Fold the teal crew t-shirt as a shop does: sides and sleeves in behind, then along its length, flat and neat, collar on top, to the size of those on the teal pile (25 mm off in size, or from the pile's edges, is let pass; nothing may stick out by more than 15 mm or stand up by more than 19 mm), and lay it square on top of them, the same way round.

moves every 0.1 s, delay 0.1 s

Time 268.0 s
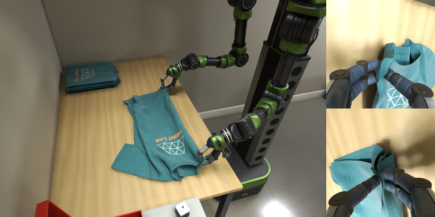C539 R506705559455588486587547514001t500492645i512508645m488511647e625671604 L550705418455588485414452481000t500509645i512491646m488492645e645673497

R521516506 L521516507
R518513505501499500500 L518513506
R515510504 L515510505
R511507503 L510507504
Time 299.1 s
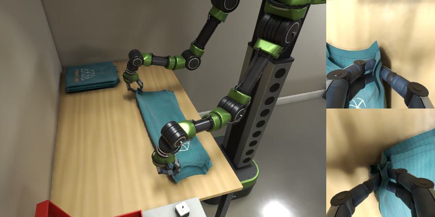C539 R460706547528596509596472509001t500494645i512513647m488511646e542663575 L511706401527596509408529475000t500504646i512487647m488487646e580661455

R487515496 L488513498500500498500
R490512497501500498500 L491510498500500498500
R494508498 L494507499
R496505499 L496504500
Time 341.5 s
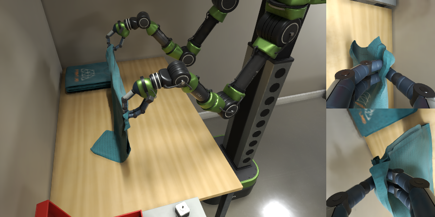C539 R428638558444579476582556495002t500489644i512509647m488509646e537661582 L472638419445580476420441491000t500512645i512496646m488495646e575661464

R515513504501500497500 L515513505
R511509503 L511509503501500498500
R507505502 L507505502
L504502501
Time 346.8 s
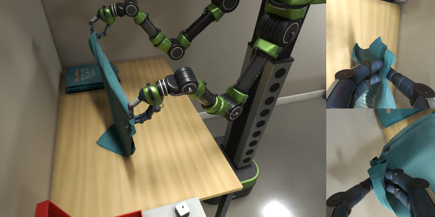C539 R409613541438577482578563500002t500489645i512509647m488509646e516642569 L477640414444582485420442485000t500512645i512496646m488495646e578661460

R514530502498501498500 L510504493497500499500
R544549525497501496500 L513507501495500498500
R567562539496501494500 L516509506494500498500
R577562541496500494500 L518509508494500498500
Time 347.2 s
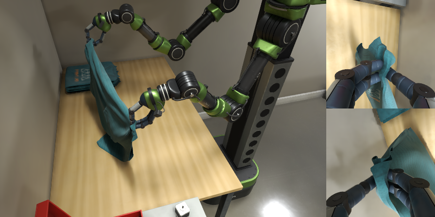C539 R413625539441578481580560498002t500489644i512509647m488509646e525651572 L480643410445582482419443487000t500512645i512496646m488495646e580663461

R573551535497500494500 L518509507496500498500
R562539526 L516506505497500499500
R544526516499500497500 L510505503498500499500
R527519510499500497500
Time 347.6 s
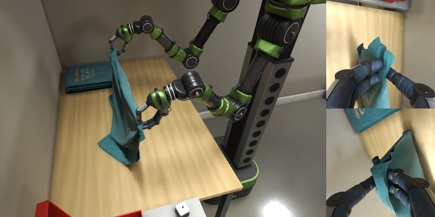C539 R435641550445581478583556496002t500489644i512509647m488509646e543663579 L485645412447582478418444490000t500512645i512496646m488495646e584665463

R513510505 L501502501
hold
hold
hold
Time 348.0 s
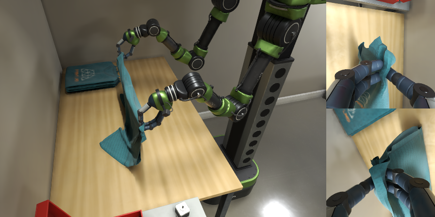C539 R442646552447582477584554496002t500490644i512509647m488509646e549667581 L486646413447582478417444490000t500512645i512496646m488495646e585666464

hold
hold
hold
hold
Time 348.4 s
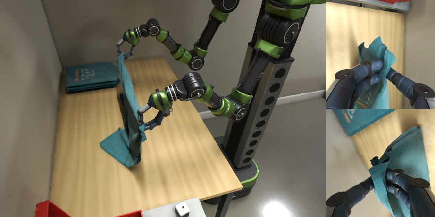C539 R442646552447582477584553496002t500490644i512509647m488509646e549667581 L486646413447582478417444490000t500512645i512496646m488495646e585666464

hold
hold
hold
hold
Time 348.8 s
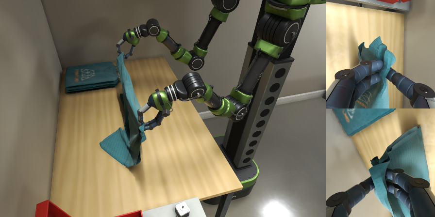C539 R442646552447582477584553496002t500490644i512509647m488509646e549667581 L486646413447582478417444490000t500512645i512496646m488495646e585666464

hold
hold
hold
hold
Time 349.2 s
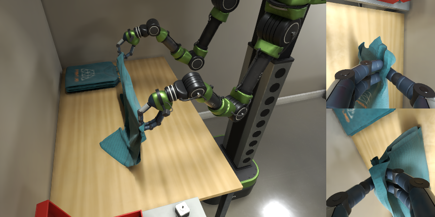C539 R442646552447582477584553496002t500490644i512509647m488509646e549667581 L486646413447582478417444490000t500512645i512496646m488495646e585666464

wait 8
B493498500
B480493500
B465488500
B457485501
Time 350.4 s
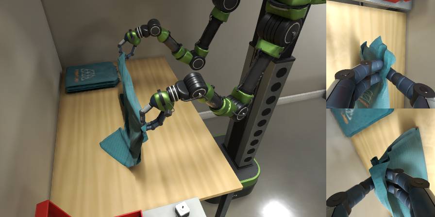C539 R447647556448582478585553496002t500490644i512509647m488509646e556667586 L491648416448582478417445490000t500512645i512496646m488495646e592666469

B455484501
B462487500
B476492500
hold
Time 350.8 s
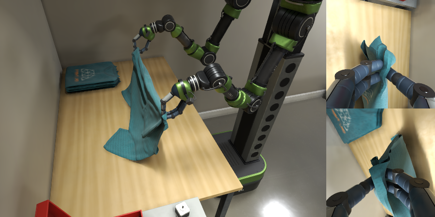C539 R463645568447581477584554496002t500490644i512509647m488509646e568667595 L508645428447582477418444491000t500512645i512496646m488495646e604666478

hold
hold
hold
hold
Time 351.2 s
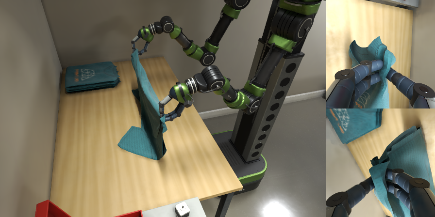C539 R460647565448582478585553496002t500490644i512509647m488509646e569667596 L505647426448582478417445490000t500512645i512496646m488495646e605666479

hold
hold
R499501500
hold
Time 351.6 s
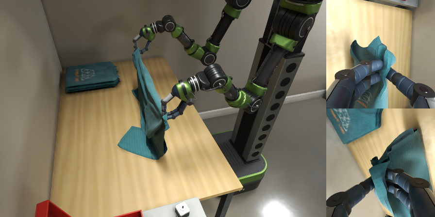C539 R463646567447582477584554496002t500490644i512509647m488509646e570667596 L507646428447582477418444490000t500512645i512496646m488495646e606666479

hold
hold
hold
hold
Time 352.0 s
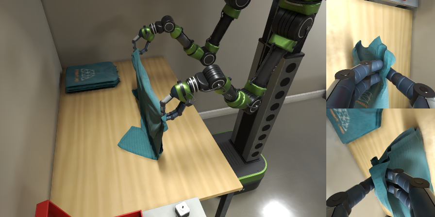C539 R462647566447582477584553496002t500490644i512509647m488509646e569667596 L506646427447582477417444490000t500512645i512496646m488495646e605666479

hold
hold
R500500500
R501504500e499504500 L501503501e499504500
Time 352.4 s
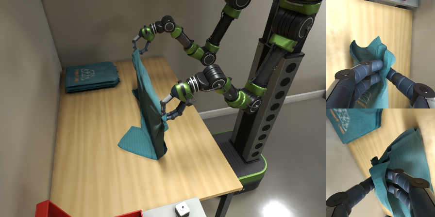C539 R462647566447582477584553496002t500490644i512509647m488509646e570667596 L506646427447582477417444490000t500512645i512496646m488495646e605666479

R501511501e499512500 L501511501e499512500
R501520501e500520500 L501521501e500520500
R501527501e501525500 L501527500e501525501
R501530500e502526501 L501530500e501526501
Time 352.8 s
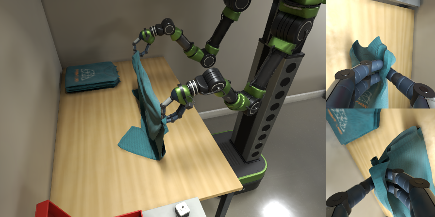C539 R462653566447582477585553496002t500490644i512509647m488509646e570672596 L506653427447582477417444490000t500512645i512496646m488495646e606671479

R501528501e501526500 L501528500e501526500
R501520501e497524499 L501521501e497524498
R501511501e495517499 L501511501e496517497
hold
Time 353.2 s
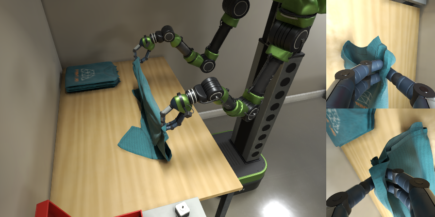C539 R462661567447582477584553496002t500490644i512509647m488509646e570679596 L506661427447582477417444490000t500512645i512496646m488495646e606678479

hold
hold
hold
hold
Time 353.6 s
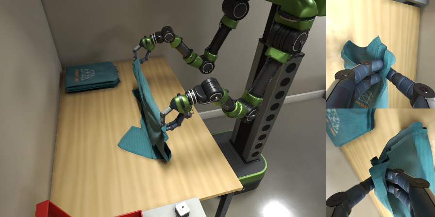C539 R462661566447582477584553496002t500490644i512509647m488509646e569682596 L506661427447582477417444490000t500512645i512496646m488495646e605681479

hold
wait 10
R503499501 L503500501
R505500502 L505500502
R510502503500500499500 L509502503500500499500
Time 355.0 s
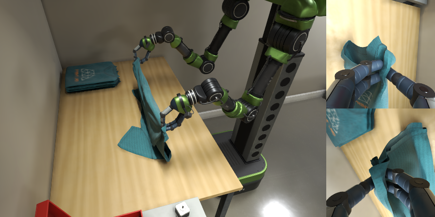C539 R462662566447582477584553496002t500490644i512509647m488509646e570682596 L506661427447582477417444490000t500512645i512496646m488495646e605681479

R514503505501500498500 L513503504501500498500
R518504506501500497500 L519505506501500497500
R522507507501500497500 L523507507501500497500
R525510508501500496500 L525509508501500497500
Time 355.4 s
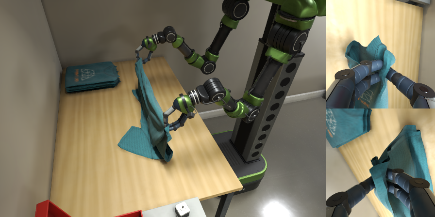C539 R466663568449583478585552496002t500490644i512509647m488509646e572683597 L510663429449583478416446490000t500512645i512496646m488495646e608682480

R527511509502500496500 L527511508502500496500
R527512509502500496500 L527513508502500496500
R526514508502500496500 L526515508502500496500
R525516508502500496500 L525517508501500496500
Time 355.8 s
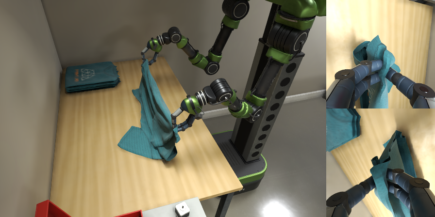C539 R476667571453586480588547497002t500490644i512509647m488509646e581685599 L520667432453586480414450489000t500512645i512496646m488495646e616685485

R525518508502500496500 L524518507501500496500
R524520508501500496500 L524519507502500496500
R523520507501500496500 L523520507502500496500
R522522507501500496500 L522522508502500496500
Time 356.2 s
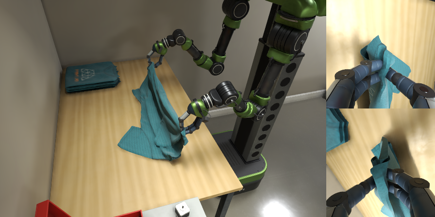C539 R484673573457588481590544498002t500490644i512509647m488509646e588687601 L528673434457588481412454488000t500512645i512496647m488495646e621686488

R522522507502500496500 L522523507501500496500
R521523507502500496500 L521523507501500496500
R521523507502500496500 L521522507502500496500
R521523507502500496500t500530481 L520522507502500496500
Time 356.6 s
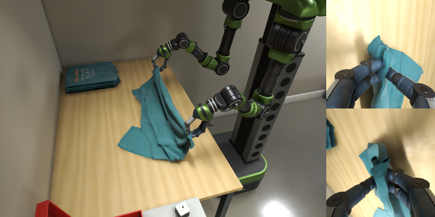C539 R492682576462591483592539499002t500490644i512509647m488510646e599688604 L536683437461591483410459487000t500512645i512495647m488495646e630688495

R521523507502500496500 L521523506502500495500
R520523506502500496500 L520523506502500495500
R520524506502500495500 L520523506502500495500
R519524506502500495500 L520524507502500495500
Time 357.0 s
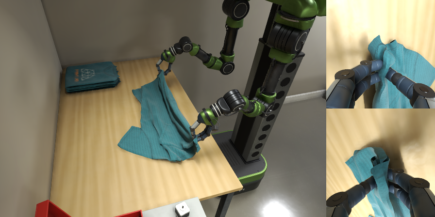C539 R500691578466593486594534500002t500490644i512509648m488510646e608688607 L543691439467593485407465486000t500512645i512495647m488495646e636688499

R519524506502500495500 L520524506502500495500
R519524506502500495500 L519524506502500495500
R519525506502500495500 L518524506502500496500
R518523506502500496500 L517523505502500496500
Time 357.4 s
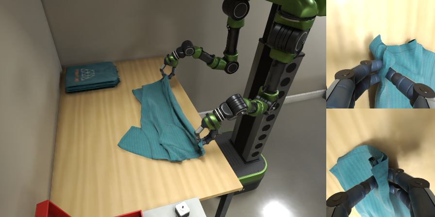C539 R506700580472595488596528501002t500490644i512509648m488510646e615687609 L550700441472595488406471486000t500512645i512495647m488495646e641688504

R516522506502500496500 L516522505502500496500
R514518505 L514518504501500496500
R510515503501500497500 L511515504501500497500
R508511502 L508510503
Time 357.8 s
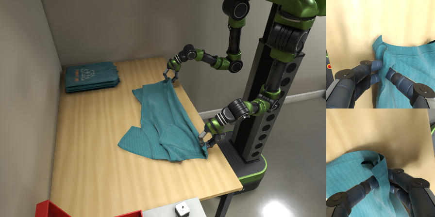C539 R512707582476597490597524501002t500490644i512509648m488510646e621686610 L555707443477597490404475485000t500511645i512495647m488495646e644688508

R505507501 L505507502
R503503501 L503503501
hold
hold
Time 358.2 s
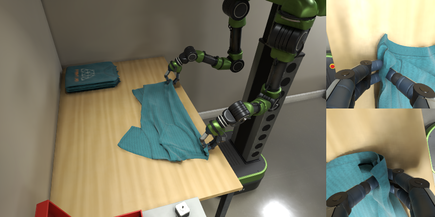C539 R513710582478597490597523502002t500490644i512509648m488510647e622686611 L557710443478597490404476485000t500511645i512495647m488495646e645687509

hold
hold
hold
L500499500
R500500500
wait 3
R500498500 L499498500
R498496500 L498497499
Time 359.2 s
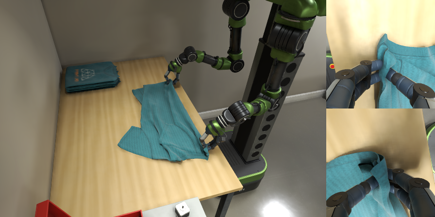C539 R513710582478597490597523502002t500490644i512509648m488510647e621686611 L557710443478597490404476485000t500511645i512495647m488495646e645687508

R495493499500500501500 L495494498
R492490498 L492491498500500501500
R488487496499500502500 L488487497499500502500
R485483495499500503500 L485484496499500503500
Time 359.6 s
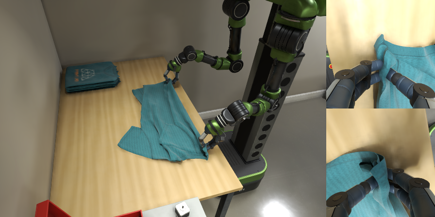C539 R511708582477597490597523501002t500490644i512509648m488510647e618687610 L554708442477597490404476485000t500511645i512495647m488495646e643688506

R482480495498500504500 L482480494498500503500
R481478495 L481478494499500504500
R481477494498501503500 L480477494498500504500
R481477494499501504500 L481477494499500504500
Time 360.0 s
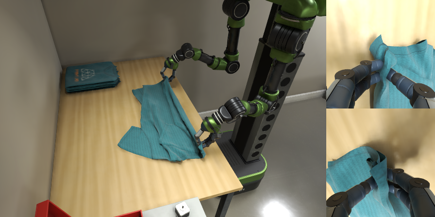C539 R505702580474596488596527501002t500490644i512509648m488510646e613688608 L549702441474596488405472485000t500511645i512495647m488495646e639688502

R481477494499500504500 L481477494498500504500
R481476495499500504500 L481476494498500504500
R482475495498500504500 L481476495498500504500
R482475495498500504500 L482475495499500504500
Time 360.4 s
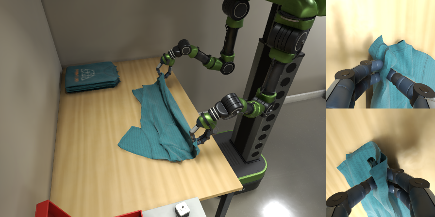C539 R497693577469594487595531500002t500490644i512509648m488510646e602688605 L540693438469594486407467486000t500511645i512495647m488495646e632688496

R483475495498500504500 L483475494499500504500
R483475495498500504500 L483475494499500504500
R483475495498500504500 L483475495498500503500
R484475495499500504500 L483474495498500503500
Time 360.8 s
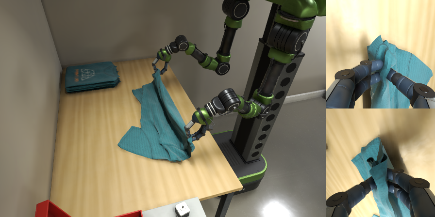C539 R491685575465592485594535499002t500490644i512509648m488510646e596688603 L535685436465593485408463486000t500512645i512495647m488495646e627687492

R484474496499500504500 L484474495498500504500
R485472496499500503500 L485473496499500504500
R486471496498500503500 L486472496499500504500
R487470496498500503500 L487470496499500503500
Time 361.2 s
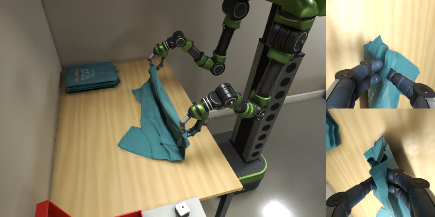C539 R485676574461591484592539499002t500490644i512509648m488510646e587687601 L528676434461591483410459487000t500512645i512495647m488495646e620686487

R487471496498500504500 L487470496498500503500
R487470496499500504500 L488470496498500503500
R488470496499500504500 L487470496498500504500
R488470496499500503500 L487470496499500504500
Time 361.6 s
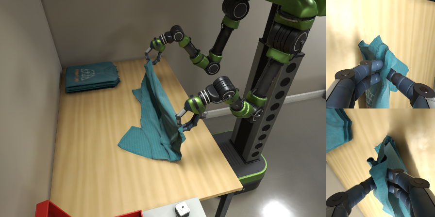C539 R479665572457589482590543498002t500490644i512509648m488510646e576684598 L523665432458589481411455488000t500512645i512495647m488495646e611683481

R487471496498500503500 L487472496499500503500
R486473496498500503500 L487473496499500503500
R485474496498500504500 L485474496498500503500
R484476496 L484475496498500504500
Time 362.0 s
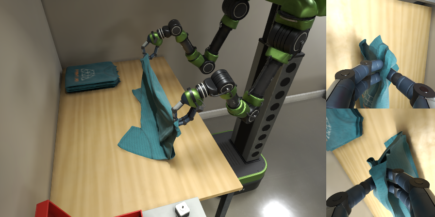C539 R475656570454587480589546497002t500490644i512509648m488510646e569681596 L518656431455587480413452489000t500512645i512495647m488495646e606680478

R483477495499500503500 L483477495
R481479495499500503500 L482479494499500503500
R479480494499500503500 L479480493
R477480494499500503500 L477480493499500503500
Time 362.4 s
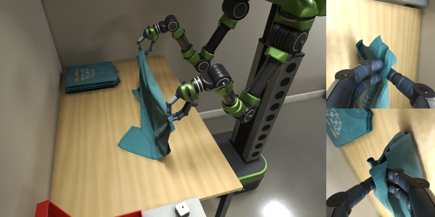C539 R467647568451585479587549497002t500490644i512509648m488510646e559676593 L511647429451585479415449490000t500512645i512495647m488495646e597675473

R476481493 L475481493
R475482492499500502500 L474483493499500503500
R474484492499500502500 L474485492
R473487492499500503500 L474487492499500502500
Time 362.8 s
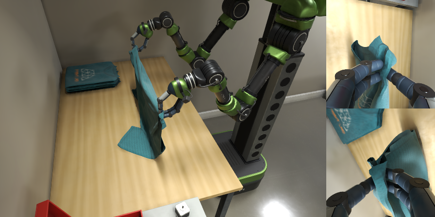C539 R458641565450584478586551496002t500490644i512509648m488510646e551671591 L501641426449583478416446490000t500512645i512495647m488495646e590670469

R473490492 L473489491499500502500
R473493492499500502500 L473492492499500502500
R473494492499500502500 L473495492499500502500
R473496492499500502500 L473496492499500502500
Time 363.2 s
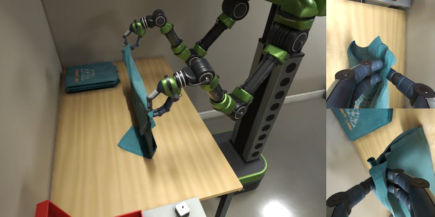C539 R448638562448582477585553496002t500490644i512509648m488510646e545666589 L491638422448582478417445490000t500512645i512495647m488495646e584665467

R473497493 L473497492499500502500
R472497492499501502500 L473497491
R472498492 L472497491499500502500
R472497492499500502500 L472498491
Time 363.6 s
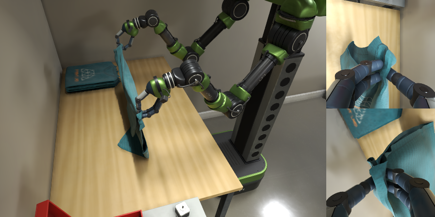C539 R439637559447582477584554496002t500490644i512509648m488510646e541663588 L482637420447582477418444491000t500512645i512495647m488495646e580662466

R473498492 L473498492
R475498493500500502500 L475498493499500502500
R479498494 L479498494
R484498496 L483498495
